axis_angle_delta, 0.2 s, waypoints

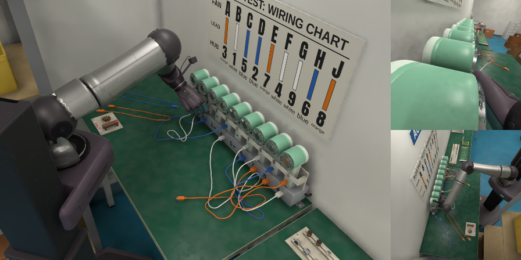R 589 -265 74, 30 -40 -87, -76 -65 4, 1, tips 15 35 106, 19 57 110, 6 45 63, -10 43 55, -22 42 51. Base. Camera -459 -472 901, 73 17 -66, 24 -97 1

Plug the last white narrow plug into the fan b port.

position: 0.4 -0.4 0.1; rotation: -0.38 0.25 0.89 0.9; gripper: 0.0; thumb: 0.4 1.9 -1.1; index: 0.3 -1.9 -1.4; middle: 0.0 0.0 0.0; ring: 0.0 0.0 0.0; little: 0.1 0.0 0.0
base: 0.0 0.0 0.0
